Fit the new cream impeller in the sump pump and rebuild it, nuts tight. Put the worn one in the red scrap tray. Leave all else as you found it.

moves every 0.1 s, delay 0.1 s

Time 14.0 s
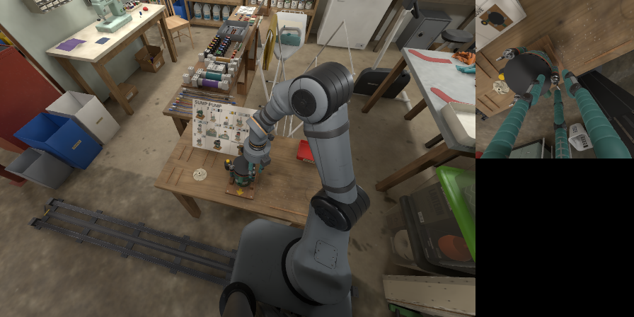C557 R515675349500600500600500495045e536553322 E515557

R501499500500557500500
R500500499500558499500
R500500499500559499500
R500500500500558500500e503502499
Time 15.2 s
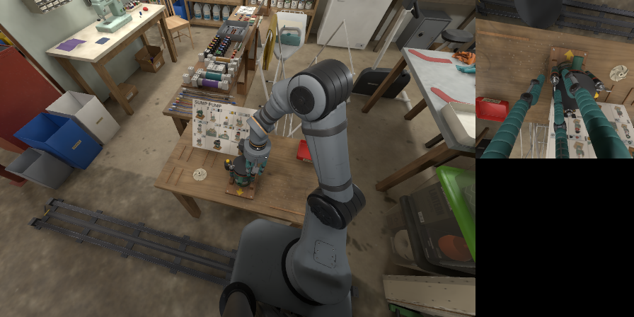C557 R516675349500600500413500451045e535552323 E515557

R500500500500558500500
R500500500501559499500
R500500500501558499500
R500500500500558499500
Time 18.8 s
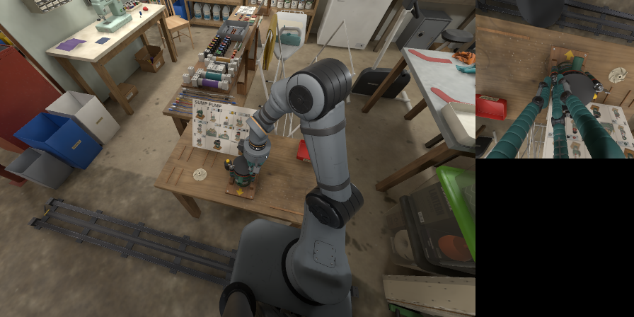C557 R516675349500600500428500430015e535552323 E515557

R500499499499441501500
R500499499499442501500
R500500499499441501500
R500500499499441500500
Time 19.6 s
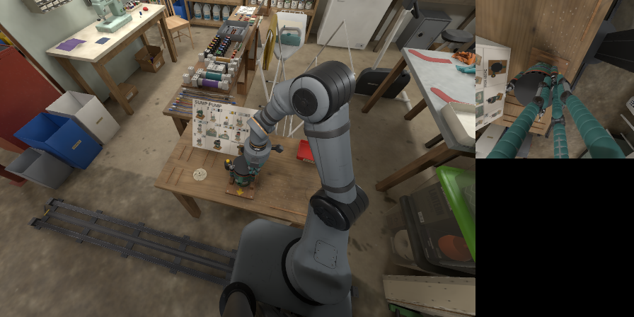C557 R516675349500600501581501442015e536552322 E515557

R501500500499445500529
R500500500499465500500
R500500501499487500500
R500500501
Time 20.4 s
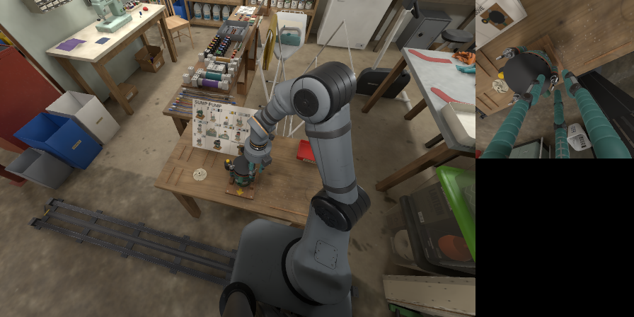C557 R516675349500600500600500501044e537553322 E515557

R500500501500546499500
R500500501500557499500
R499500500500558500500
R500500500500559500500
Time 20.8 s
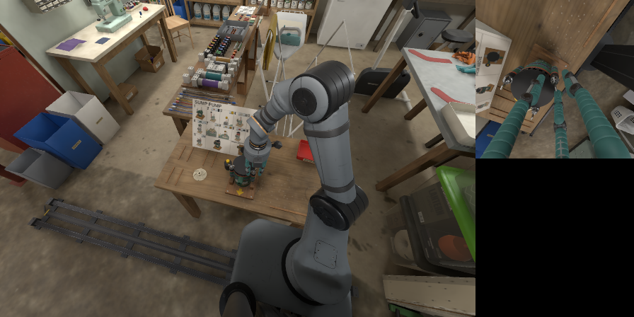C557 R516675349500600500579500439044e536553322 E515557

R500500500500559499500e501501499
R500500500500559499500
R500500500500558500500
R500500500501558500500
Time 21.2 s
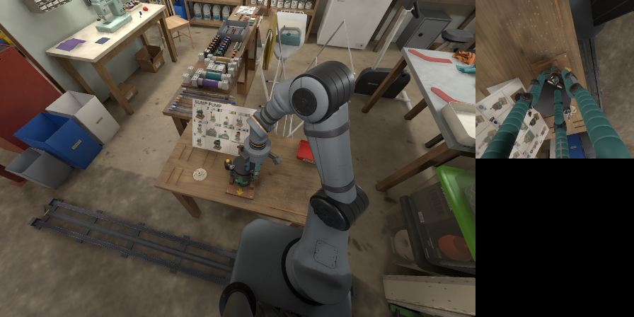C557 R516675349500600500504499400044e536553322 E515557

R500500500500559499500
R500500500500559499500
R500500500500559500500
R500500500501559500500
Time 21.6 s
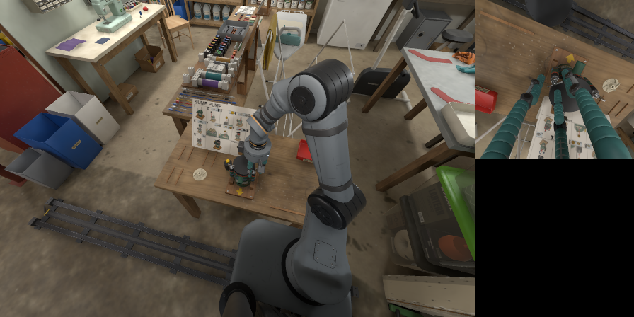C557 R516675349500600499426500433044e536552323 E515557

R500499500501559499500
R499499500500558499500
R499500500500558500500
R500501500501559500500
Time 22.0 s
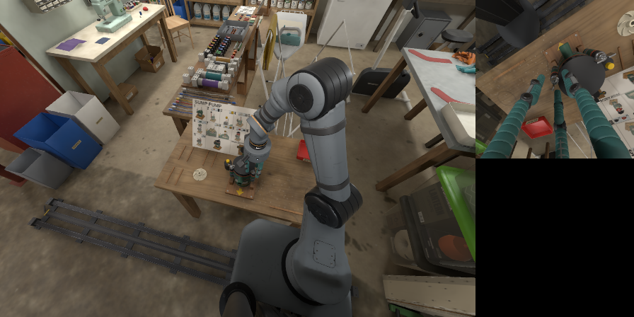C557 R516675349500600499401500513044e535552323 E515557

R501500500501559499500
R500500500500558499500
R500500500500558500500
R500500500500558500500
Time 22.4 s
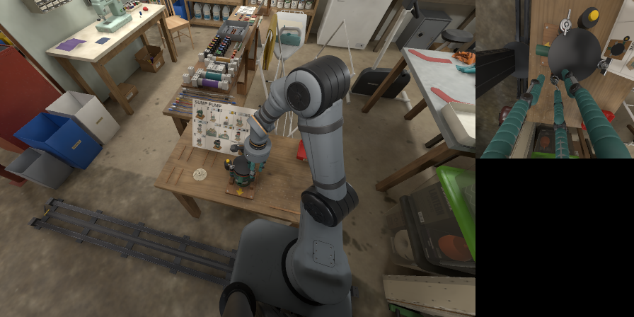C557 R516675349500600499447500585044e534551324 E515557

R500500500500558499500
R499500500500559499500
R499500500501555499460
R500500500500534499460
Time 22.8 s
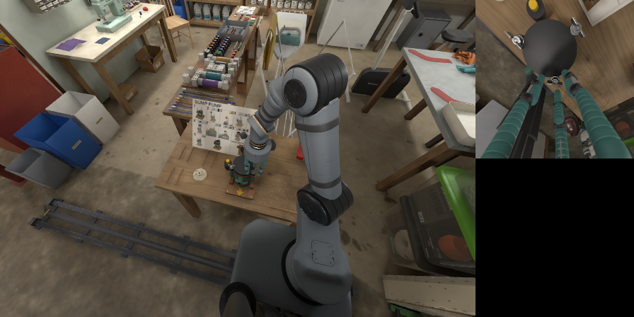C557 R516675349500600499530501595044e532550324 E515557

R500500500500512500460
R500500501500502500463
hold
hold
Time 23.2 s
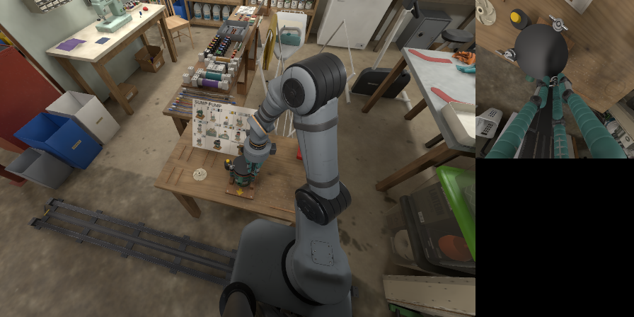C557 R515675349500600500549501587019e532550324 E515557

hold
hold
hold
hold
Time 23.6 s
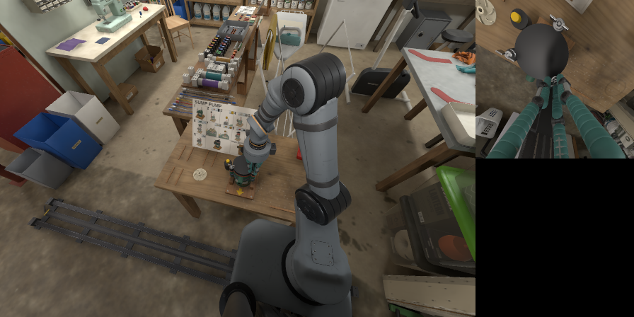C557 R515675349500600499549501587016e532550325 E515557

hold
hold
R501499501500475500500
R501499501500451500500
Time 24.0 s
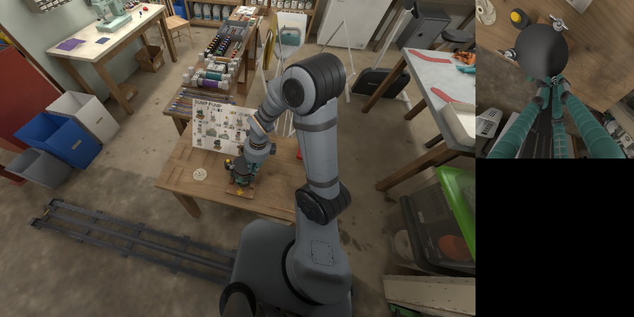C557 R515675349500600499546501589015e532550325 E515557

R501499501500441501500
R501499501500440501500
R500499501500440501500
R500499501500440501500
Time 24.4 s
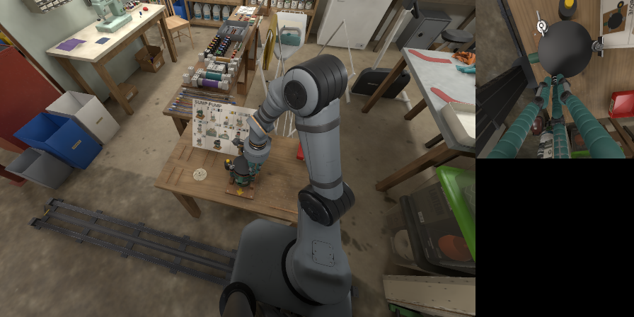C557 R516675349500600499463501593015e532551324 E515557

R500499501500441501500
R500499502500441501500
R500499502500441501500
R499500501499440501500
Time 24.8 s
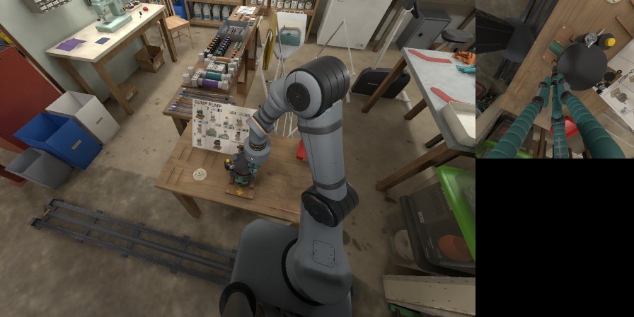C557 R516675348501600500405501532015e533551323 E515557

R499500501499441501500
R499500501499440501500
R499500501499439501500
R499499501499440501500
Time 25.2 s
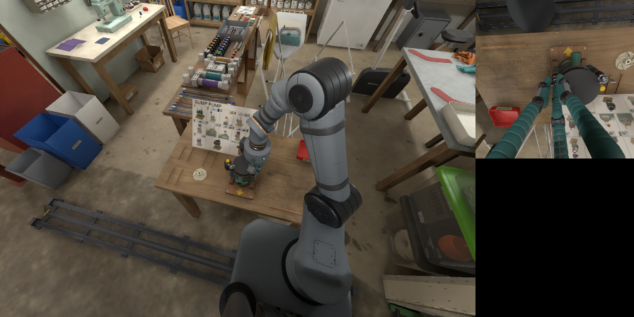C557 R516675349501600500414501448015e534551323 E515557

R499499501499440501500
R499499500499440501500
R499500500499441501500
R499500500498442500500
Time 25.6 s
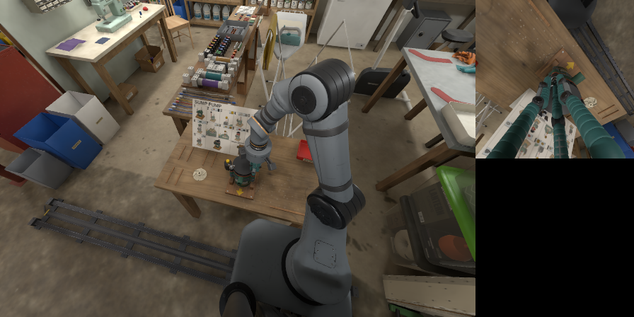C557 R516675349500600501486501401015e535552322 E515557

R499500500499441500500
R499500500499441500500
R499500499499441500500
R500499499499441500500
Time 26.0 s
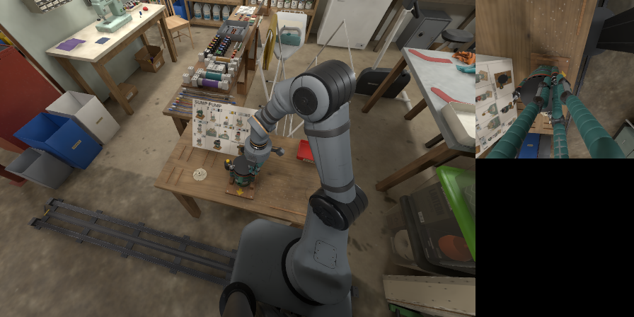C557 R516675349500600500567500426015e536552322 E515557

R500500499499442500500
R500500499500445500529
R500500499500465500500
R501500500500487500500
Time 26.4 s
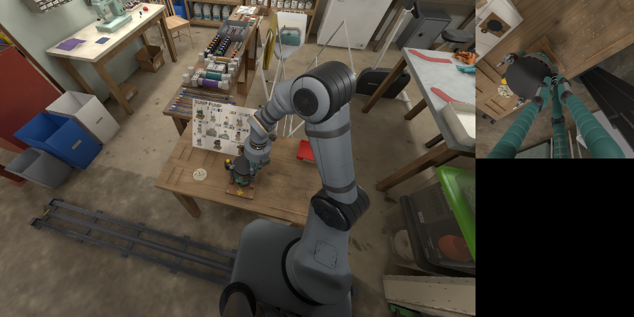C557 R516675349500600500600500497019e537553322 E515557

hold
hold
hold
R500499500500505500500
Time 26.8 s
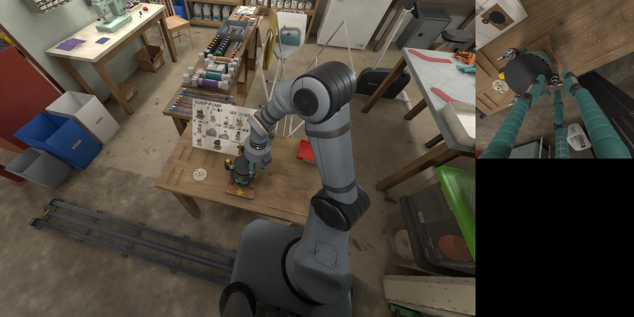C557 R516675349500600500600500502044e537553322 E515557

R499499499500525500500
R499500499500546499500
R500500499500556499500
R500500500500558500500
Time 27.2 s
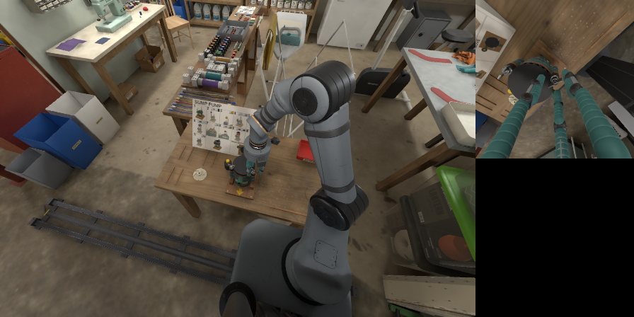C557 R516674349500600500591500458044e536553322 E515557

R500500500500559500500e502501500
R500500500500559499500
R500500500500559499500
R500500500501558500500
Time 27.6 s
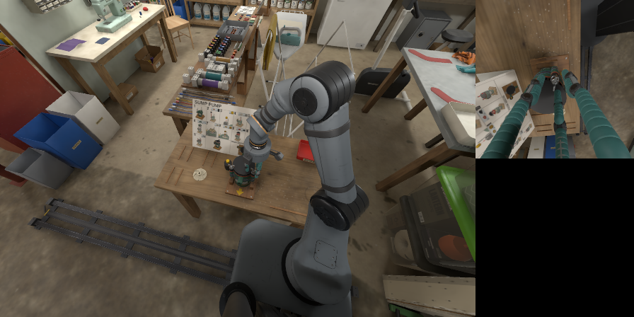C557 R516675349500600499526499403044e536553322 E515557

R500500500501559500500
R500500499500559499500
R500500500500559499500
R500500500500559500500
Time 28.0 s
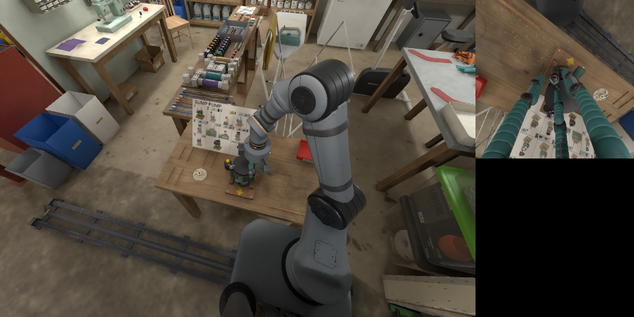C557 R516675349500600500442500418044e535552323 E515557

R500500500500558500500
R500500500500559500500
R500500500501559499500
R500500500501558499500
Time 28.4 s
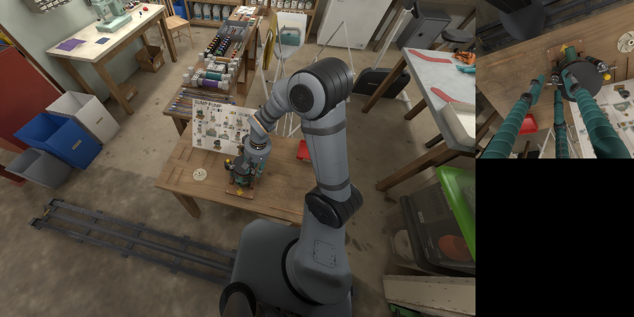C557 R516675349500600499400500492044e535552323 E515557

R500500500500558499500
R500500500500559500500
R500500500500559500500
R500500500501558499500e500500499
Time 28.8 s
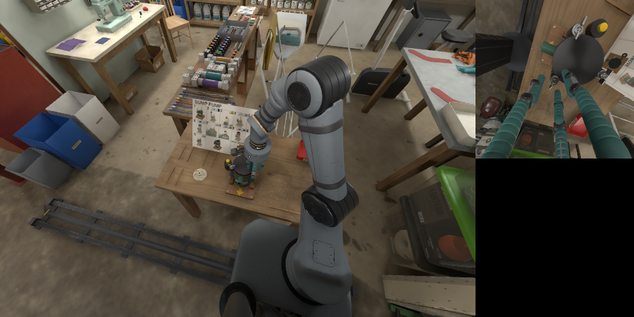C557 R516675349500600499430500571044e534551324 E515557

R500500500501558499500
R500500500500558499500
R499500499500559500500
R499500499500554499460
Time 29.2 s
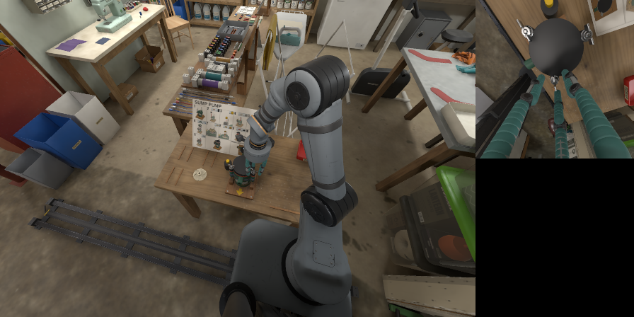C557 R516675349500600499509501600044e533551324 E515557

R500500499500535499460
R500500500500512500460
R500500500500501500463
hold
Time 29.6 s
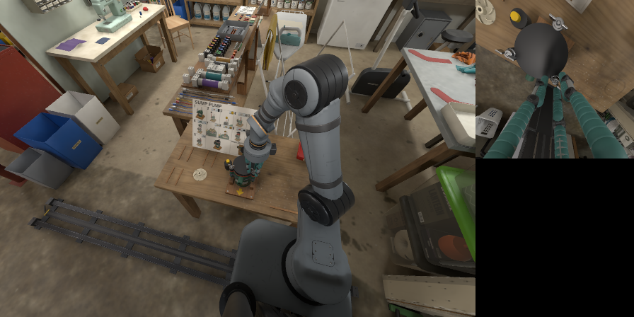C557 R516675349500600499549501587024e533550324 E515557

hold
hold
hold
hold
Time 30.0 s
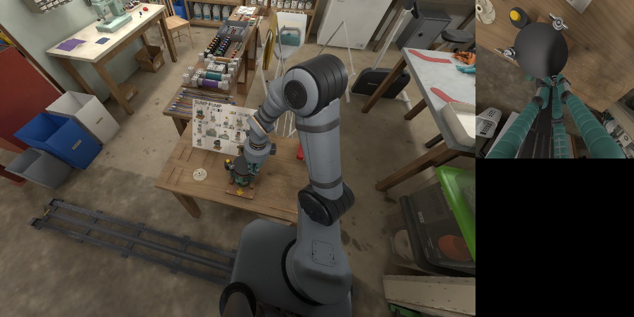C557 R516675349500600499549500587016e532551324 E515557

hold
hold
hold
R500499500500476501500
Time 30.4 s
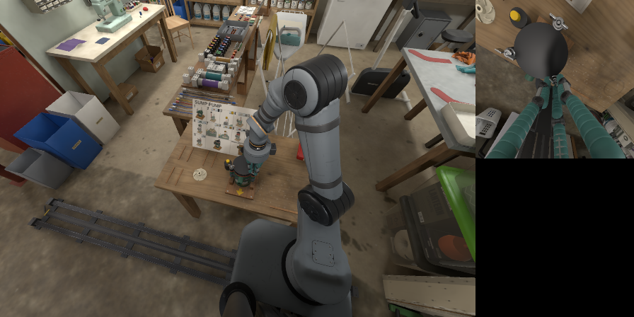C557 R516675349500600500548500587016e532550324 E515557

R500499500500452501500
R500499500499442501500
R500499500499442501500
R500500500499441501500
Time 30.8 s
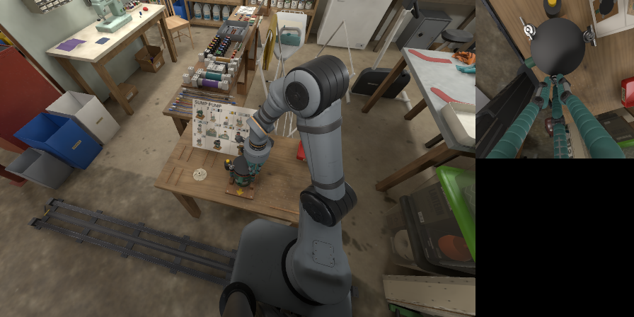C557 R516675349501600500484500599015e533551324 E515557

R500499501499441501500
R500499501499442501500
R500499501498441501500
R500500501498442501500
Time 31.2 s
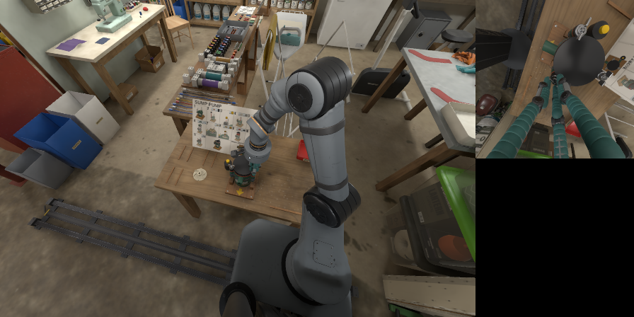C557 R516675349500600501414500551015e534551323 E515557

R500500501499441500500
R500500501499442500500
R499500501499441500500
R499500501499441500500
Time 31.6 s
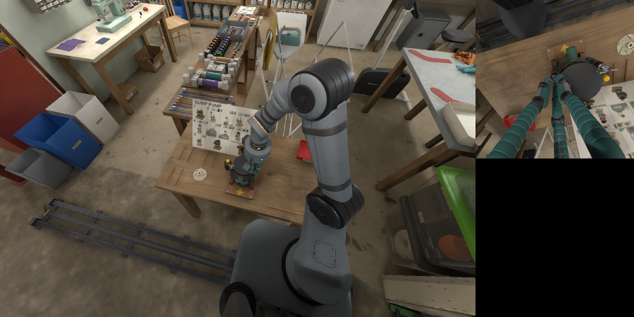C557 R516675349500600500406500467015e535552323 E515557

R499499501499441500500
R499499501500442500500
R499499500500441500500
R499499500500441500500
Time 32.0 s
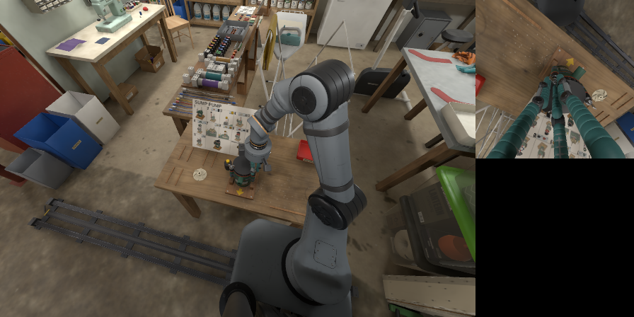C557 R516675349500600500464500407015e536552323 E515557

R499500500500441500500
R499500500500441501500
R499499500500441501500
R499499500500441501500
